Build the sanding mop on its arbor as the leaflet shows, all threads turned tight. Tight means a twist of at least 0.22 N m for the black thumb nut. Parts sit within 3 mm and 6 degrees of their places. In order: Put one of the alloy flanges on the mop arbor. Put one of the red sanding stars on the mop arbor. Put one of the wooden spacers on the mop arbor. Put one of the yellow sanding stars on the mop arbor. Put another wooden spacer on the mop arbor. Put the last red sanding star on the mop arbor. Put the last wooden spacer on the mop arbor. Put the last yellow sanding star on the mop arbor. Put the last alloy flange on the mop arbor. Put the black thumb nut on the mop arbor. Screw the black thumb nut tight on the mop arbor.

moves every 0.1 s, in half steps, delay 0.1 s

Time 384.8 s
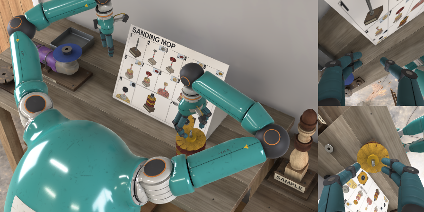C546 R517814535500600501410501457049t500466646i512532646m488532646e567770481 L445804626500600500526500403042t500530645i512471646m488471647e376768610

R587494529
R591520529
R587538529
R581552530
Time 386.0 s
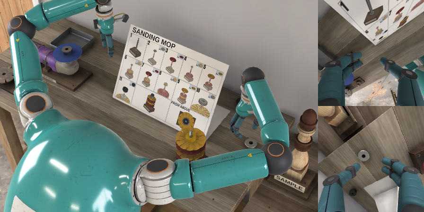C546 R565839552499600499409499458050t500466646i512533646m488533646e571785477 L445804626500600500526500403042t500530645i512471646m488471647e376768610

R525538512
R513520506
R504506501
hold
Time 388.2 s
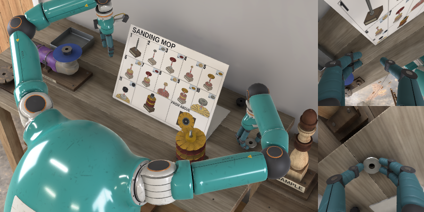C546 R570857554500600500409500459034t500475645i512526646m488526646e571792479 L445804626500600500526500403042t500530645i512471646m488471647e376768610

R463438491
R451428487
R443422486
R438420483
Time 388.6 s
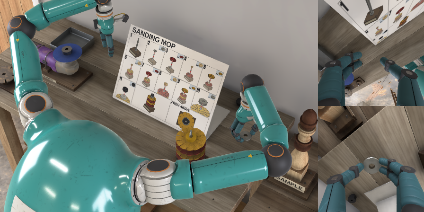C546 R563844552500600500409500459034t500475645i512526646m488526646e571787478 L445804626500600500526500403042t500530645i512471646m488471647e376768610

R436422481498498500500
R432426478e494462501 Le502500500
R430430478
R427432475500500500500
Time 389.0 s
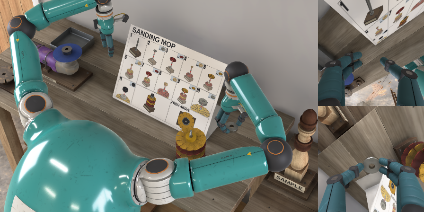C546 R549827548500600500409500458034t500475645i512526646m488526646e570779477 L445804626500600500526500403042t500530645i512471646m488471647e376768610

R423438473
R420446468
R418456466
R422470465
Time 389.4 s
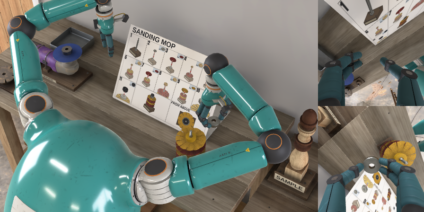C546 R532813542501600500409501458034t500475645i512526646m488526646e568773479 L445804626500600500526500403042t500530645i512471646m488471647e376768610

R432486466e493478509
R449502473
R464510481
R481508491
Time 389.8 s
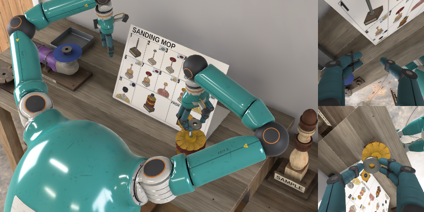C546 R518810535501600500409501458034t500475645i512526646m488526646e567769481 L445804626500600500526500403042t500530645i512471646m488471647e376768610

R496502497
hold
hold
R500514502
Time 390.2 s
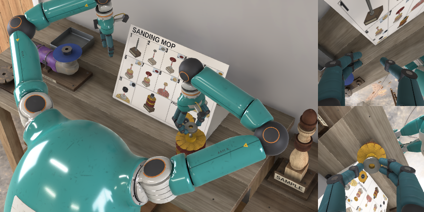C546 R515811533500600499409500458034t500475645i512526646m488526646e567769482 L445804626500600500526500403042t500530645i512471646m488471647e376768610

R499528504502500500500
R500534502
R500532500
R500528500
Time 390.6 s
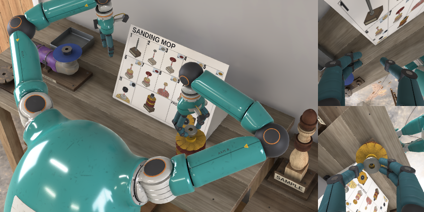C546 R515815534500600500409500458034t500475645i512526646m488526646e567771482 L445804626500600500526500403042t500530645i512471646m488471647e376768610

R500524500
R500514500
hold
hold
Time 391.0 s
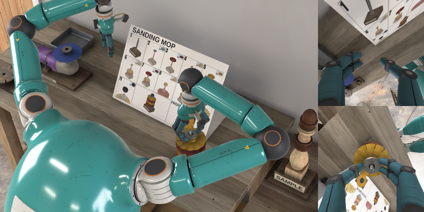C546 R515820534500600500409500458034t500475645i512526646m488526646e568773482 L445804626500600500526500403042t500530645i512471646m488471647e376768610

R500500500t500506498i500496499m500495499
R500498500t500501500i500499500m500499500
R500496500t500498500i500502500m500502500
R500496500t500497500i500503500m500503500
R500496500t500497500i500504500m500504500
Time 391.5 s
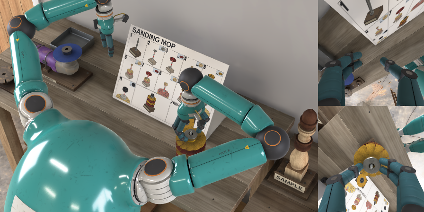C546 R515820534500600500409500458038t500473645i512527646m488527647e568773482 L445804626500600500526500403042t500530645i512471646m488471647e376768610

R502490500t500494500i500505500m500505500
R508472503500504500500
R518456505500508500500t500499500i500500501m500499500
R549458507500514500500i500499500m500498500
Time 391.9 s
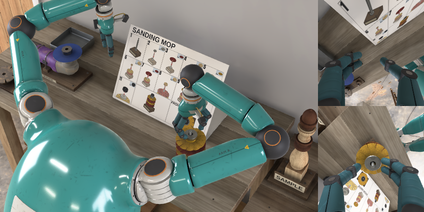C546 R516815534500600500408500460047t500468645i512531646m488532647e568772481 L445804626500600500526500403042t500530645i512471646m488471647e376768610

R581470510500520500500m500498500e504494456
R602492507500526500500i500499500e506502446
R607510503500526500500e505508448
R601522500500524500500
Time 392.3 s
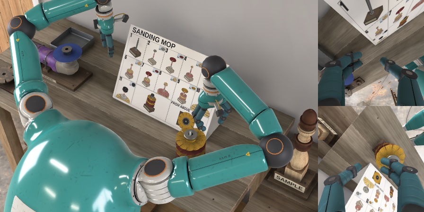C546 R535811536500600500403500475044t500469645i512530646m488530647e568771473 L445804626500600500526500403042t500530645i512471646m488471647e376768610

R591528499500522498500
R571528496500520498500
R551522497500514498500
R527512498
